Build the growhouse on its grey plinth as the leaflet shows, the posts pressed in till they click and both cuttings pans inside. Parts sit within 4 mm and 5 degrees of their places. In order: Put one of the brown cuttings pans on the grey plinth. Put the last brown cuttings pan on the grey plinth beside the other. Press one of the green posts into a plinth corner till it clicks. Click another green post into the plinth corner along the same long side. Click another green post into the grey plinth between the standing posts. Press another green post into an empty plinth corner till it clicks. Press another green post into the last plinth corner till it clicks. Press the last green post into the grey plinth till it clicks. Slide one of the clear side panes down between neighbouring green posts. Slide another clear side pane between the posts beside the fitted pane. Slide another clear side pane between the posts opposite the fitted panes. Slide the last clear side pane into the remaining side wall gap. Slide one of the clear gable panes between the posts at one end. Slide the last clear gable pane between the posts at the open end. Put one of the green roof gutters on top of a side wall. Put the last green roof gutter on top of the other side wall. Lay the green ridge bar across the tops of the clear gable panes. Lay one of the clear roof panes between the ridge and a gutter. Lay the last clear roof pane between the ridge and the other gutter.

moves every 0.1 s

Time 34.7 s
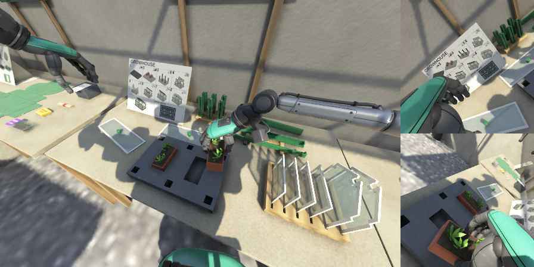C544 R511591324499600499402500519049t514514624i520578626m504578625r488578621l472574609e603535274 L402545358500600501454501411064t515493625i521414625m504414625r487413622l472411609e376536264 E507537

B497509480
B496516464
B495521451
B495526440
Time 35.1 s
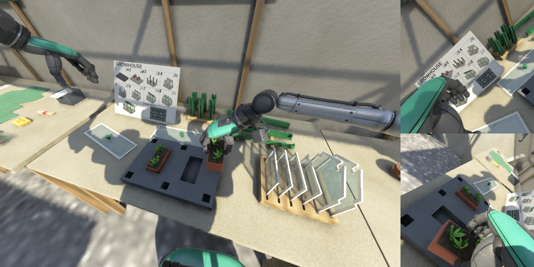C544 R511591324499600499402500519049t515514624i521578626m504578625r488578622l472574609e603535276 L403545358500600501454501411064t515493625i521414625m504414625r487413622l472411609e376536262 E507537

B494529433
B494531428
B493531426
B493531428
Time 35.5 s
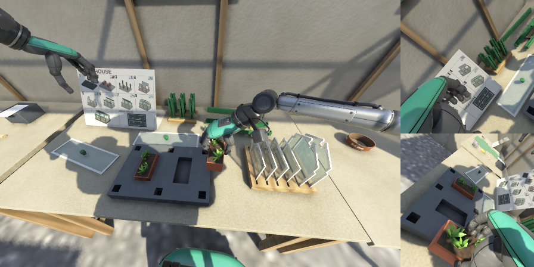C544 R511591324499600499402500519049t515514624i521578626m504578625r488578622l472574609e603535277 L403545358500600501454501411064t515493625i521414625m504414625r487413622l472411609e376536262 E507537

B494529433
B495525441
B496520452
B497514466
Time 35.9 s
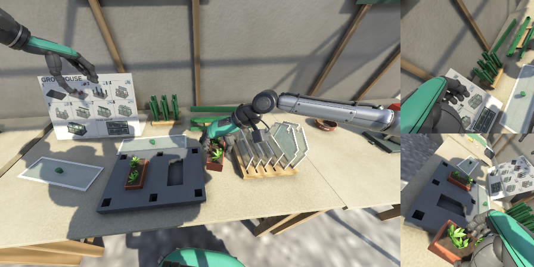C544 R511591324499600499402500519049t515514624i521578626m504578625r488578622l472574609e603535275 L403545358500600501454501411064t515493625i521414625m504414625r487413622l472411609e376536263 E507537

B498508481
hold
hold
hold
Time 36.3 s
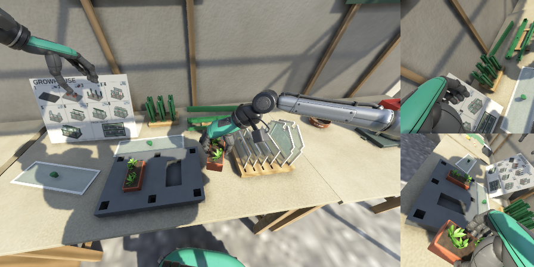C544 R511591324499600499402500519049t515514624i521578626m504578625r488578622l472574609e602535273 L402545358500600501454501411064t515493625i521414625m504414625r487413622l472411609e376536265 E507537

hold
hold
R491498497
R481497494500499500500
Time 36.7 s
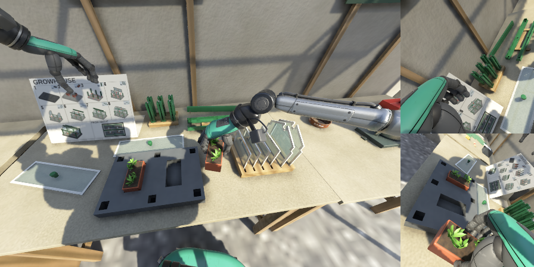C544 R509591323499600499402500519049t515514624i521578626m504578625r488578622l472574609e602535274 L403545358500600501454501411064t515493625i521414625m504414625r487413622l472411609e376536265 E507537

R468499490500494500500
R457502488500490500500
R450504487500486500500e464503525
R448505488501485500500e458503525
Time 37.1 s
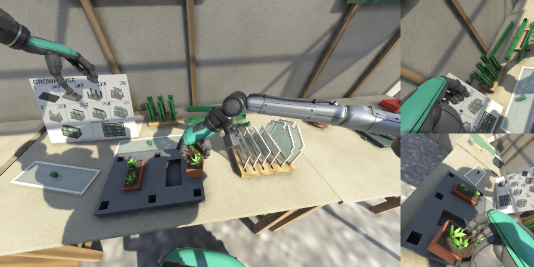C544 R490592319500600499400500503049t515514624i521578626m504578625r488578622l472574609e591536282 L402545358500600501454501411064t515493625i521414625m504414625r487413622l472411609e376536265 E507537

R449509490501486500500e457507521
R454513493500488501500e458511517
R466514496500493501500
R479513498
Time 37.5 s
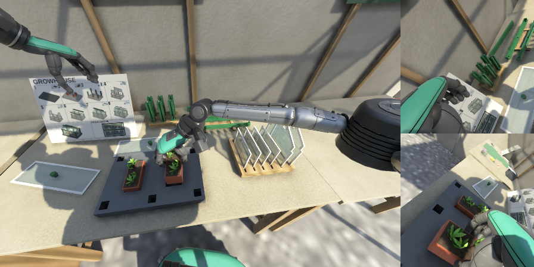C544 R473598316500600499401500488049t515514624i521578626m504578625r488578622l472574609e574539290 L403545358500600501454501411064t515493625i521414625m504414625r487413622l472411609e376536265 E507537

R490507499
hold
hold
Rt502522496
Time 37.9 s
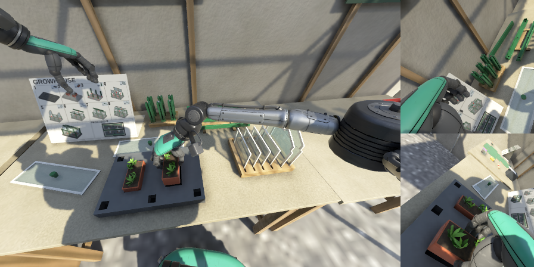C544 R471599316500600499401500489049t515514624i521578626m504578625r488578622l472574609e571540291 L403545358500600501454501411064t515493625i521414625m504414625r487413622l472411609e376536265 E507537

hold
hold
hold
R501499500
hold
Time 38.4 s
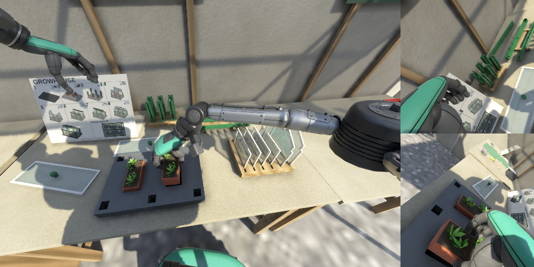C544 R471599316500600499401499489049t516514624i521578626m504578625r488578622l472574609e572540291 L403545358500600501454501411064t515493625i521414625m504414625r487413622l472411609e376536265 E507537

hold
hold
R500500502500498500500
R500501504499496500500
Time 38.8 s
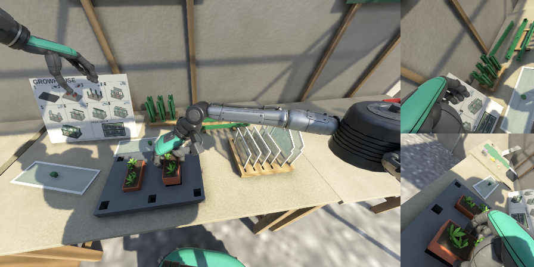C544 R471599317500600499401499487049t516514624i521578626m504578625r488578622l472574609e571541291 L403545358500600501454501411064t515493625i521414625m504414625r487413622l472411609e376536265 E507537

R500505503t500523496m501493499
R500509501500499500500
R500512500
R500514500
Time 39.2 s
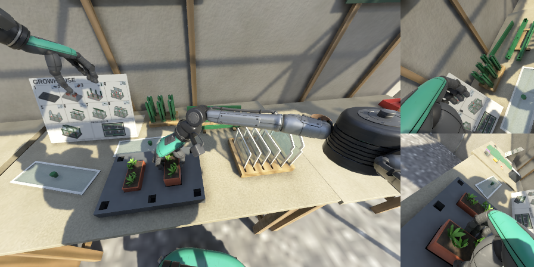C544 R471604318500600499401499485049t516514624i521578626m504578626r488578622l472574609e570543291 L403545358500600501454501411064t515493625i521414625m504414625r487413622l472411609e376536265 E507537

R500514499
R500512499
R500509500
R500506500
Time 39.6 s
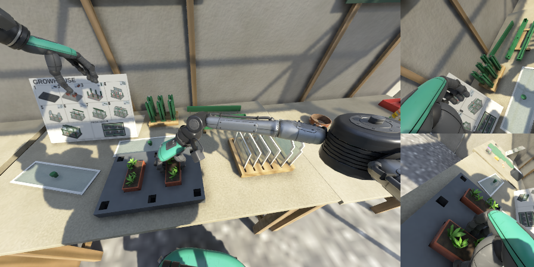C544 R471609318500600498401500485049t516514624i521578626m504578626r488578622l472574609e570547290 L403545358500600501454501411064t515493625i521414625m504414625r487413622l472411609e376536265 E507537

hold
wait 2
Rt499522496m500493498 Li500499500m500501500
Lt500504501i498494501m500511498r500507499l500501500
Lt500511500i496487500m501533480r501527490l503519501
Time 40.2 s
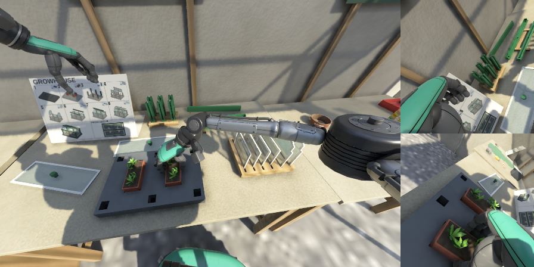C544 R471609318500600499401499485049t515514624i521578626m504578625r488578622l472574609e569547290 L403545358500600501454501411065t515494625i521412626m504417625r487415621l472412609e376536265 E507537

Lt500516499i495484499m502539461r502544466l506541488
Lt500514498i496488498m502528458r503537451l506546465
Lr502517458l503528452
Li499498499l500507467
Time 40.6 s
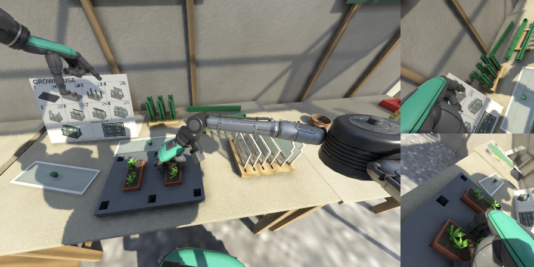C544 R471609318500600499401499485049t515514624i521578626m504578625r488578622l472574609e569547290 L403545358500600501454501411070t515511623i515395624m506457580r490460573l479463576e376536265 E507537

Lm500500495l500499485
Lm500499496r500500498
R500500499t500511499i500494499m500497499r500498500 L503500504t501495501i500504501l501500497
Rt500499500i500499500m500499500r500499500 L507501511500499500500t500490501i500509500
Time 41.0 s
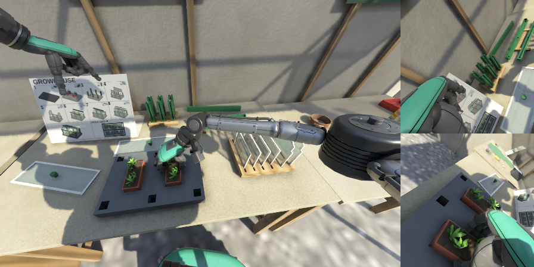C544 R471609318500600499401499485049t515514624i521578626m504578625r488578622l472574609e569547290 L403545359500600501454501411067t515510624i515400625m506456575r490460566l478461561e376536265 E507537

R501495500i500501500m500501500r500501500l500501500 L514505521500497500500t500488501i500510500
R501487500t500499500i500502500m500502500r500502500l500502500e502490501 L520511532500493500500t500488500i500507499
R501477500t500499500i500503500m500503500r500503500l500503500e502485502 L525515540500490500500t500488500i500508500
R501471500t500498500i500504500m500504500r500504500l500505500 L527517543500488500500t500489500i500511500
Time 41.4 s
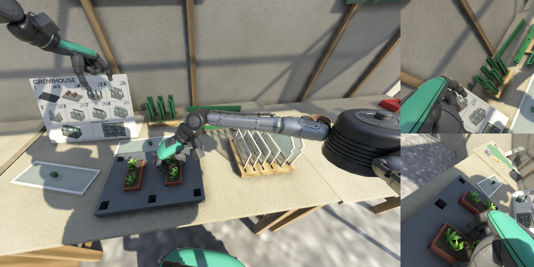C544 R471604318500600499401499485053t515512624i521580626m504580625r487580622l472576609e570543291 L411549371501600500462500407046t515495624i515411626m506456575r490460566l479461560e383539276 E507537

R509468501500503500500t500495500i500507500m500506500r500507500l500512500 L529518543501486500500t500488500i500511500
R525469502500506500500i500505500m500505500l501509500 L530518543501485500500t500489500i500510500
R539471503500509500500l501505500 L531519542501485501500t500491500i500510500
R548474503500512500500t500499500l500501500e544482482 L533521540501485501500t500493500i500505500
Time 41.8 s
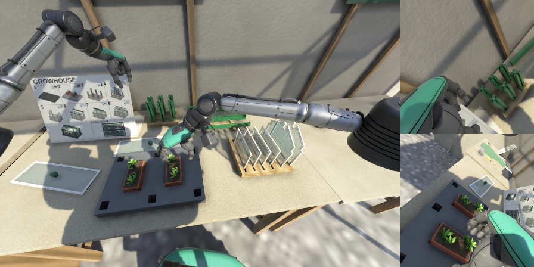C544 R481591318499600499400499493064t515507624i521586626m504586625r487586622l473587609e581537288 L423557389501600500482500402026t515481625i515425626m506456575r490460566l479461560e396541290 E507537

R551476504500514500500l500501500e545482477 L533524538501485500500t500498500i500504500
R552479504499514500500l500502500e542486474 L531527536501485500500t500497500
R552480504499515499500e541489470 L529529535501486501500t500496499i500507499m500500499
R553481504499516499500e539491467 L527530533501488501500t500498500i500501500m500501500
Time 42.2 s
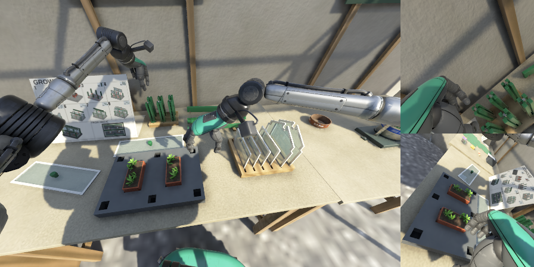C544 R503582320499600499401499514064t515507624i521586626m504586625r487586622l473589609e599531276 L437569405501600500503499400019t515477624i515430626m506456574r490460566l479461560e414541301 E507537

R553480505500517499500e534491466 L523527526501491500500
R553482505500517500500e531493464 L516522517501495500500
R553482505500517500500e528495463 L508514509
R553483504500518499500e524496463 L502506504m500499500
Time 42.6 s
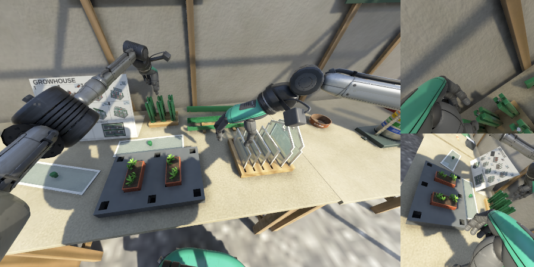C544 R526574322499600500408499539064t515507624i521586626m504586625r487586622l473589609e613528260 L444578412501600500511500401018t515476625i515430626m506457575r490460566l479461560e428540306 E507537

R552482505500519499500e520497464 L500501501501499500500
R553482506500519499500e517498465
R554484506499518499500e514501468
R554484506499518499500e512500469
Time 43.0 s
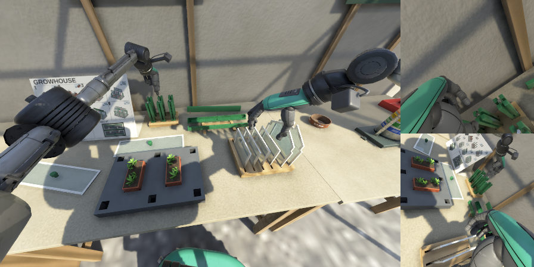C544 R549567324499600500422499563064t515507624i521586626m504586625r487586622l473589609e621528245 L444578413501600500512500401019t515477625i515430626m506456574r490460566l479461560e428540306 E507537

R553484506500518500500
R553483506500518500500
R554483506500518499500
R554483506500517499500
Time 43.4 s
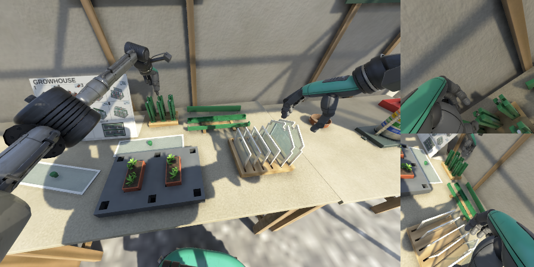C544 R572560326499600500442499581064t515507624i521586626m504586625r487586622l473589609e624528234 L444578413501600501512500401019t515477625i515430626m506456574r490460566l479461560e428540306 E507537

R553484506500516499500
R553484507500516499500
R553483506500515499500
R553483506500513499500
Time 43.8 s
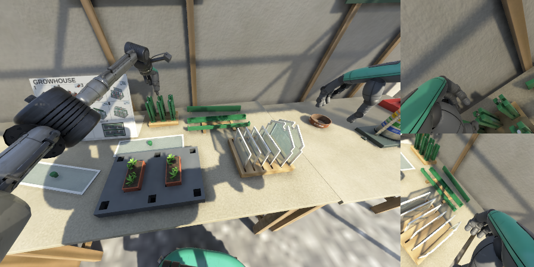C544 R595553329499600500463500593064t515507624i521586626m504586625r487586622l473589609e625529229 L444578413501600501512500401019t515477625i515430626m506456574r490460566l479461560e428540306 E507537

R553483506500512499500
R551483505500511500500
R543486504500508500500
R531489503500504499500e499495505
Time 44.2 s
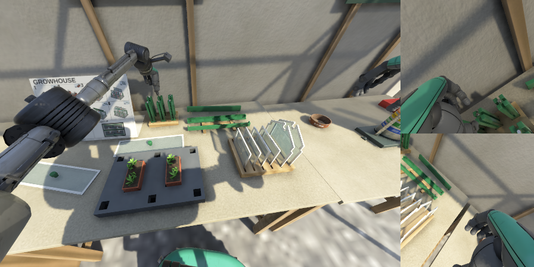C544 R616546330499600500478500597064t515507624i521586626m504586625r487586622l473589609e624528229 L444578413501600501512500401019t515477625i515430626m506456574r490460566l479461560e428540306 E507537

R518493502e498495503
Re499497501
R501500500
hold
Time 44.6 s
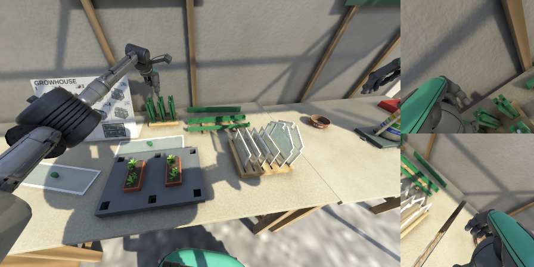C544 R621545331500600500479500598064t515507624i521586626m504586625r487586622l473589609e624527231 L444579413501600500512500401019t515477625i515430626m506456574r490460566l479461560e429540306 E507537

hold
L501506500
L501512500500500501500
L501517500
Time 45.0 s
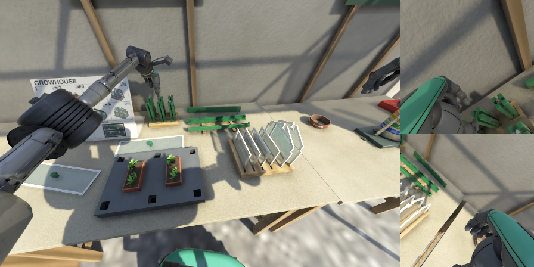C544 R621545331500600500479500598064t515507624i521586626m504586625r487586622l473589609e624527231 L444582413500600500512500401019t515477625i515430626m506456574r490460566l479461560e429541306 E507537

L501517501
L501516500
L500514500
L499509500
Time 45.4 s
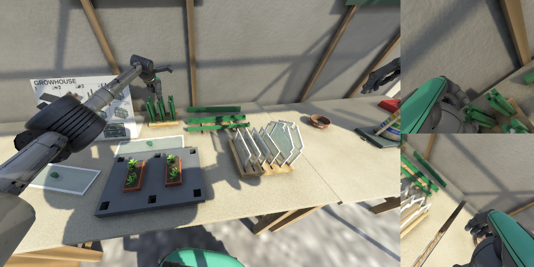C544 R621545331500600500479500598064t515507624i521586626m504586625r487586622l473589609e624527231 L445589413500600500512500401019t515477625i515430626m506456574r490460566l479461560e430544305 E507537

hold
hold
Lt500497500i499504500
Lt500494500i500506500
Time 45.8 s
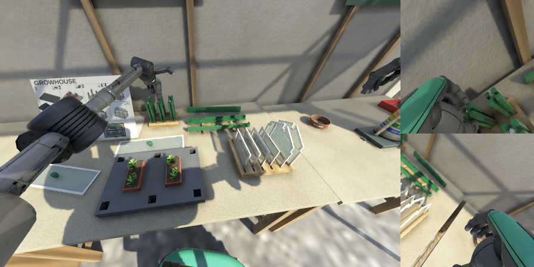C544 R621545331500600500479500598064t515507624i521586626m504586625r487586622l473589609e624527231 L445590413500600500512500401016t515475625i515431626m506456574r490460566l479461560e430544306 E507537

Li500506500
Lt500495500i500507500
Lt500495500i500507500
Lt501496498i501506498m500500499
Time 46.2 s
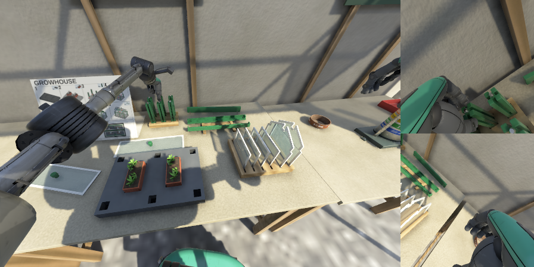C544 R621545331500600500479500598064t515507624i521586626m504586625r487586622l473589609e624527231 L445589413500600500512500401010t515472625i515437627m507456574r490460566l479461560e430544306 E507537

Lt501489496i502511496m500500497r500499498l500499498
Lt502482494i503516494r500500497l501500497
Lt502481494i503517494m500500497r500500497l501500497
Lt501481494i503518493m500500497r500500497l501500497
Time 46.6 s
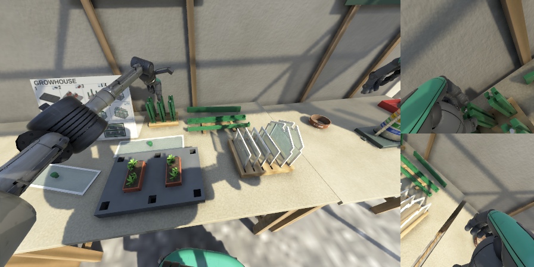C544 R621545331500600500479500598064t515507624i521586626m504586625r487586622l473589609e624527231 L445590413500600500512500401008t515470624i516438626m507456571r490460563l479461557e430544305 E507537

Lt501481494m500500497r500500497
Lm500500497r500500497l500500498
Lm500500497r500500497l500500498
L500498499
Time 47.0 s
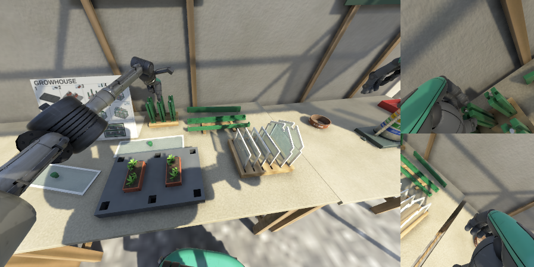C544 R621545331500600500479500598064t515507624i521586626m504586625r487586622l473589609e624527231 L445590413500600500512500401009t515471624i516438625m507456567r490460559l479461554e430544305 E507537

L500490499t502487497i501512497m500500497r500499497l500499498
L500482500t501491498i500508498m500500497l500499498
L500474500m500500497
L500468499500501500500t501490498i501510497m500499498r499499499l500499499
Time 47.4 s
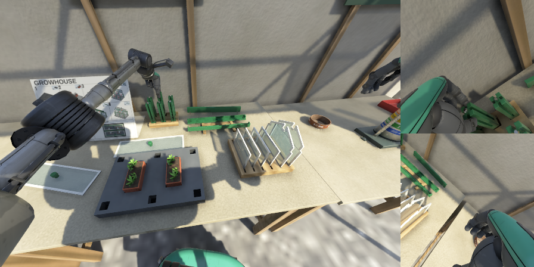C544 R621545331500600500479500598064t515507624i521586626m504586625r487586622l473589609e624527231 L445582413500600500512501401009t515471624i515437626m507456564r491459557l479460552e430542306 E507537

L499459498500505500500t501488497i502512496
L499452497500508500500t501485496i502514495r499498499l500499499
L497447494500510500500t502483495i503516495
L496446491499512500500t502481494i503517494
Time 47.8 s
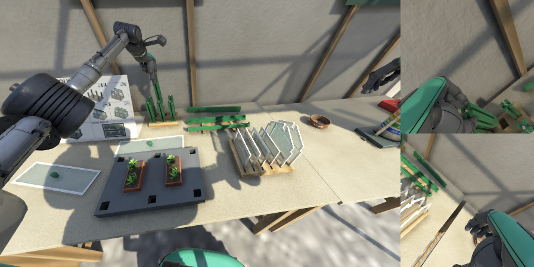C544 R621545331500600500479500598064t515507624i521586626m504586625r487586622l473589609e624527231 L444561412500600501500501400009t515470624i516438625m507455563r490457556l478458551e429534306 E507537

L493446487499514500500t502479493i503519493
L491448482500515500500
L486454475500516500500e473488492
L482461467500516500500t502480494
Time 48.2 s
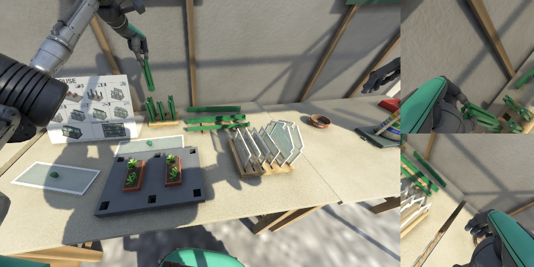C544 R621545331500600500479500598064t515507624i521586626m504586625r487586622l473589609e624527231 L439540403499600501477500403009t515470624i515438625m507455563r490457556l478458551e422525304 E507537

L478473459499517500500
L476484454499518499500
L474496451499518499500
L474504450499518500500
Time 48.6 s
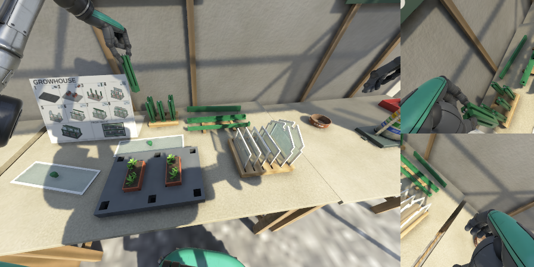C544 R621545331500600500479500598064t515507624i521586626m504586625r487586622l473589609e624527231 L429534384500600501453501412009t515470624i515438625m507455563r490457556l478458551e403531296 E507537

L475509451499519500500
L476512451499519499500e462514466
L478514450498519499500
L480514449498519500500
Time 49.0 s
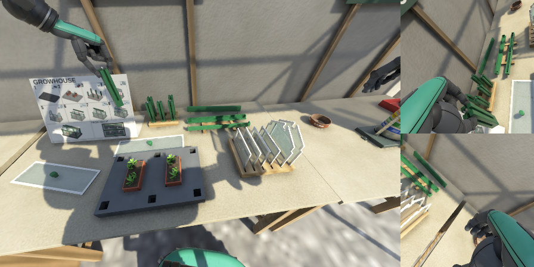C544 R621545331500600500479500598064t515507624i521586626m504586625r487586622l473589609e624527231 L419539363500600501431501428009t515470624i515438625m507455563r490457556l478458551e387538282 E507537

L484515449499519500500
L488515448499518499500
L492514446498518499500
L496513445498518500500
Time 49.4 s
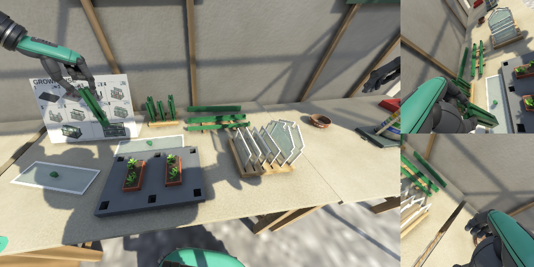C544 R621545331500600500479500598064t515507624i521586626m504586625r487586622l473589609e624527231 L414545341500600502414501449009t515470624i515438625m507455563r490457556l478458551e375538263 E507537

L501512444498517500500
L504512444498516499500e490458441
L506512445499515499500e498459443
L507514446499514499500
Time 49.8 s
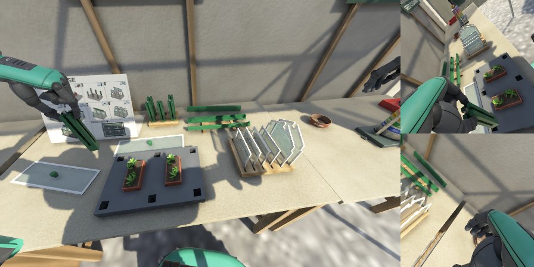C544 R621544331500600500479500598064t515507624i521586626m504586625r487586622l473589609e624527231 L415549317499600502404500471009t515470624i515438625m507455563r490457556l478458551e370522237 E507537

L508517447499513499500
L508522449499512499500
L508529453498510499500
L508535459498507499500
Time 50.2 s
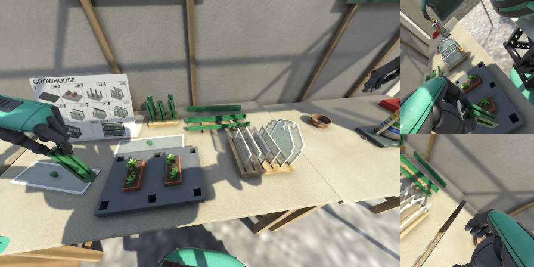C544 R621544331500600500479500598064t515507624i521586626m504586625r487586622l473589609e624527231 L418560297500600501401500487009t515470624i515438625m507455563r490457556l478458551e373514218 E507537

L507541469499503499500
L505543478
L503536488
L501525495
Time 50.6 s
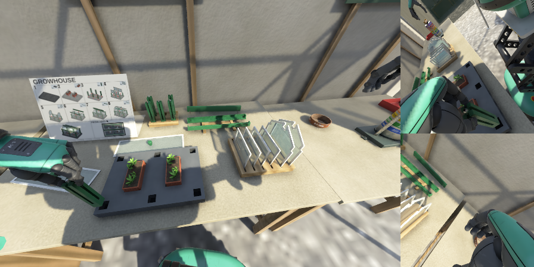C544 R621544331500600500479500598064t515507624i521586626m504586625r487586622l473589609e624527231 L420576289500600501401500489009t515470624i515438625m507455563r490457556l478458551e376512209 E507537

L500512498
L500503499
hold
hold
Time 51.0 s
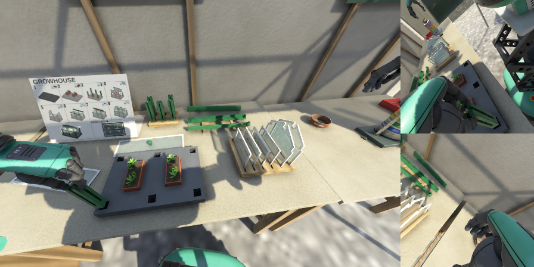C544 R621544331500600500479500598064t515507624i521586626m504586625r487586622l473589609e624527231 L420578288500600501401500488009t515470624i515438625m507455563r490457556l478458551e376512210 E507537

L499503501500499500500
L499507501500498499500
L499509501501498499500
L499509500
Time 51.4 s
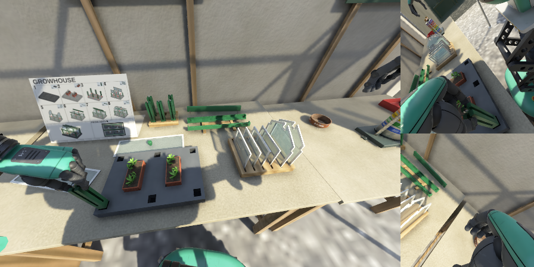C544 R621544331500600500479500598064t515507624i521586626m504586625r487586622l473589609e624527231 L420581289501600501401501486009t515470624i515438625m507455563r490457556l478458551e376513210 E507537

L500508500
L500507500
L500506500
hold
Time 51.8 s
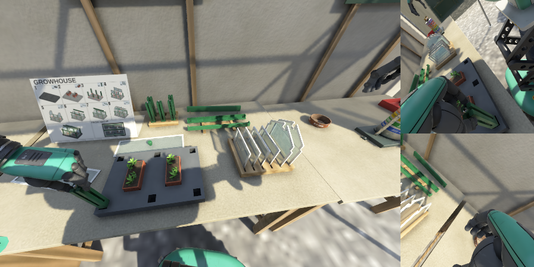C544 R621544331500600500479500598064t515507624i521586626m504586625r487586622l473589609e624527231 L419582289501600502401501486008t515470624i515438625m507455563r490457556l478458551e376513210 E507537

hold
L499500501
L500496500
L500496500
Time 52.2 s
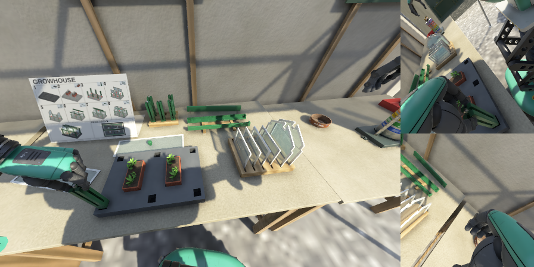C544 R621544331500600500479500598064t515507624i521586626m504586625r487586622l473589609e624527230 L420581289501600501401501486009t515470624i515438625m507455563r490457556l478458551e376513209 E507537

hold
hold
hold
L500499501499499501500
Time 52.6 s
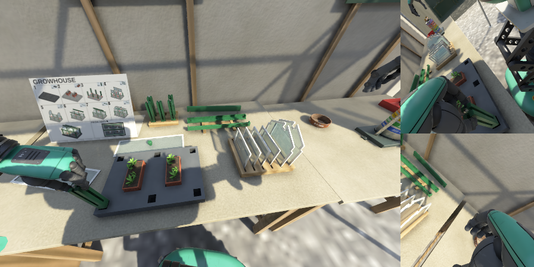C544 R621544331500600500479500598064t515507624i521586626m504586625r487586622l473589609e624527231 L420581289501600501401501486009t515470624i515438625m507455563r490457556l478458551e376513209 E507537

L500498501498499501500
hold
hold
L500503500
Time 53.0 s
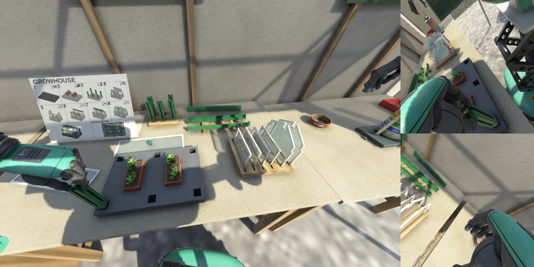C544 R621544331500600500479500598064t515507624i521586626m504586625r487586622l473589609e624527231 L420581289500600500401500485009t515470624i515438625m507455563r490457556l478458551e376512210 E507537

L500506500
L500508500
L500507500
L500504500
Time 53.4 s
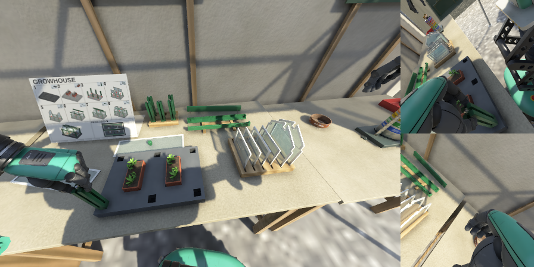C544 R621544331500600500479500598064t515507624i521586626m504586625r487586622l473589609e624527231 L420584289500600499401500485009t515470624i515438625m507455563r490457556l478458551e376513211 E507537

L500501500
hold
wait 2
L499505499500500499500t502475491i504523491
L498510499501500497500t504462482i507535482r500500501l500500501
